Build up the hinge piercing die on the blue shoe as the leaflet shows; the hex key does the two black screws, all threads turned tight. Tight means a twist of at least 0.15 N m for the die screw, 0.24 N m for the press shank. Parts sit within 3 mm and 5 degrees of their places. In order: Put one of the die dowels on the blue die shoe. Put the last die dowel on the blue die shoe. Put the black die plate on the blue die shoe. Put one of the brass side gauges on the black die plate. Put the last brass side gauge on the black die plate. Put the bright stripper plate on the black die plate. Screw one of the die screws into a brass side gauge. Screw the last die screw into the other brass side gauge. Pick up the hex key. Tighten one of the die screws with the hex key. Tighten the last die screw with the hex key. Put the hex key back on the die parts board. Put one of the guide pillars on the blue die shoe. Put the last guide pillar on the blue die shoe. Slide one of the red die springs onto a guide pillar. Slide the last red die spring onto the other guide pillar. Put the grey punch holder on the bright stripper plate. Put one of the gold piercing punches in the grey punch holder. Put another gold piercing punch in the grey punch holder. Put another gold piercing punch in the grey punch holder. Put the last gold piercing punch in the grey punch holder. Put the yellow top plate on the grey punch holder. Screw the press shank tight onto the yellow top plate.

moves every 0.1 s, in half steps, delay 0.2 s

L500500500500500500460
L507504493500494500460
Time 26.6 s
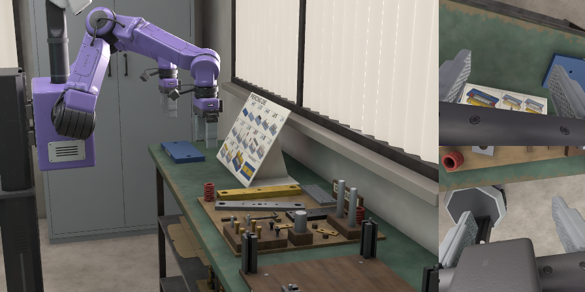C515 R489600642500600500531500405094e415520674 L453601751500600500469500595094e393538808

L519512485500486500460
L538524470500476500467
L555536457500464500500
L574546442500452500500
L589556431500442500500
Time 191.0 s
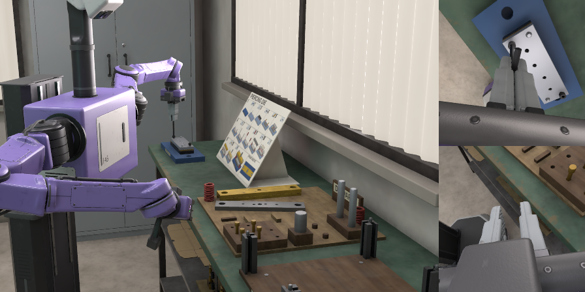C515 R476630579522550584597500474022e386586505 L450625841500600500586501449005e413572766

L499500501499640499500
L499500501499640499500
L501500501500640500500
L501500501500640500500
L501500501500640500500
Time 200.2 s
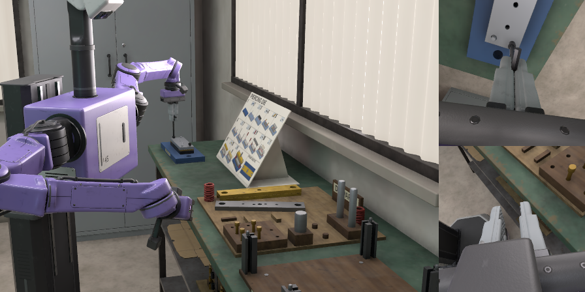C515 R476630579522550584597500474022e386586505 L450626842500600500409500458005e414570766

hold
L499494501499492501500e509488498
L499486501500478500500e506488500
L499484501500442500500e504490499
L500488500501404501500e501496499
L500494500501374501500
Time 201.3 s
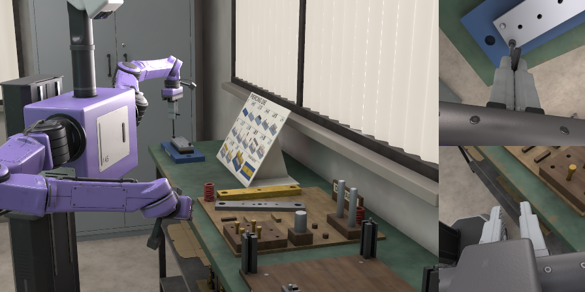C515 R476630579522550584597500474022e386586505 L450624842500600500468500405005e414569766

L501500499500356500500
L501500499500356500500e500502500
L500500500500356500500
L500498500500356500500
L500498500500356500500
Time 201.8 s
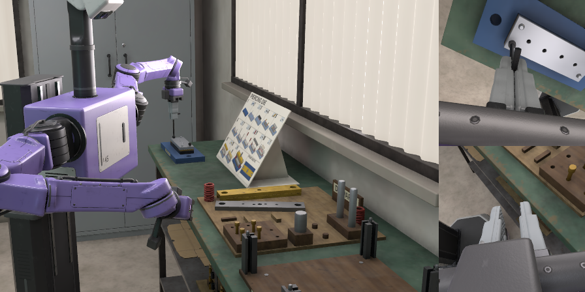C515 R476630579522550584597500474022e386586505 L450624842500600500563500423005e413570766

L501500501500356500500
L500500500500356500500
L500500500500356500500
L500500500500356500500
L500500500500356500500e500502500
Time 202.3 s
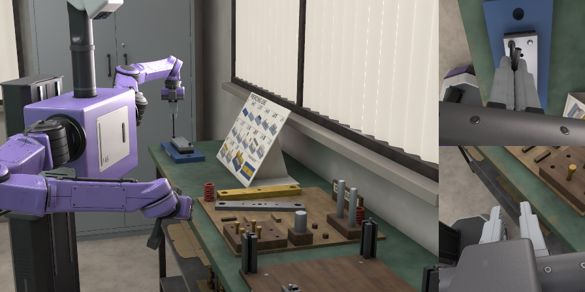C515 R476630579522550584597500474022e386587505 L450624842500600500599500512005e414572766

L500500500500356500500
L500500500501356501500
L500500500500356500500
L500498500500356500500
L500498500500356500500
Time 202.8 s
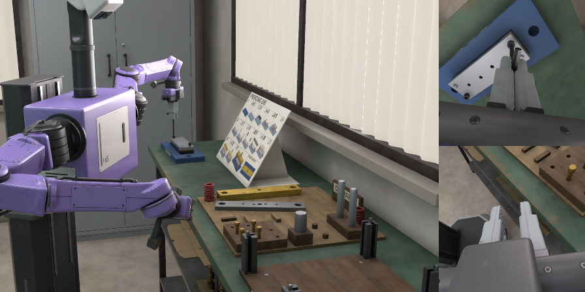C515 R476630579522550584597500474022e386587505 L450624842500600500543500590005e413573767

L500500500500356500500
L500500500500356500500
L497502500500362500500
L499504499500400500500
L500508500500444500500
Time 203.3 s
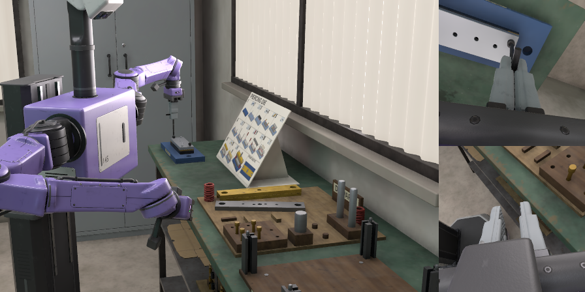C515 R476630579522550584597500474022e386587505 L450624842500600500447500585005e413576767

hold
L500504500
hold
hold
hold
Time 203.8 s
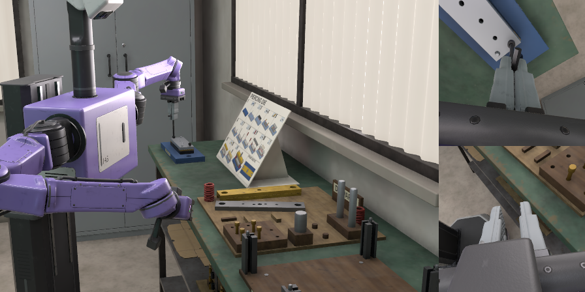C515 R476630579522550584597500474022e386587505 L450624842500600500416500554005e413577767

hold
L501504499
hold
L503504497
L501504499
L500506500
L499508501
L499506501500506500500
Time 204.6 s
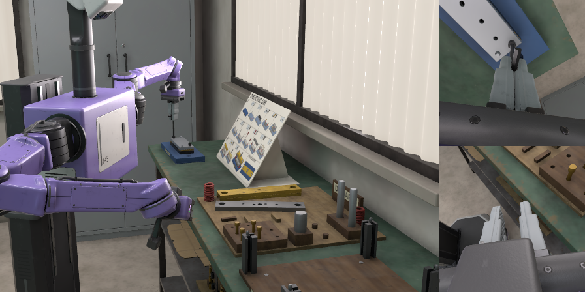C515 R476630579522550584597500474022e386587505 L450625842500600500416500554005e413577767

L500502500500544500500
L500500500500588500500e500486497
L500500500500622500500
L500500500500638500500
L500500500501642501500
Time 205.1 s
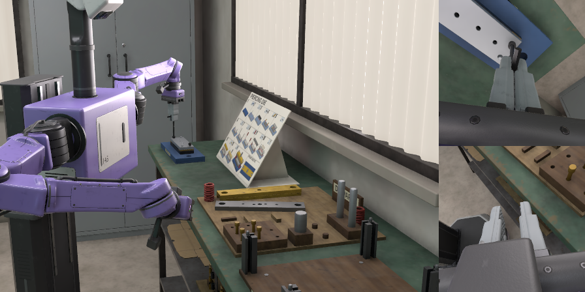C515 R476630579522550584597500474022e386587505 L450626842500600500434500575005e413577767

L499500501501644501500
L499500501501644501500
L499500501501644501500
L499500501501644501500
L499500501501644501500
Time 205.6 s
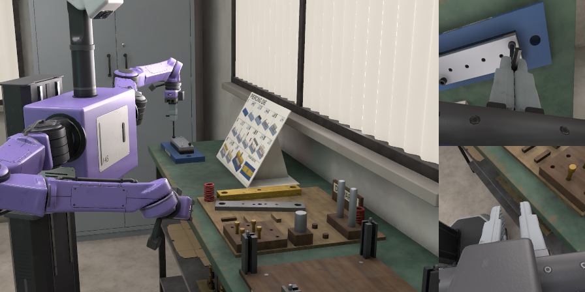C515 R476630579522550584597500474022e386586505 L450626842500600500526500596005e413575767

L497500503501644501500
L497500503501644501500
L497500503501644501500e500486497
L497500503501644501500
L497500503501644501500
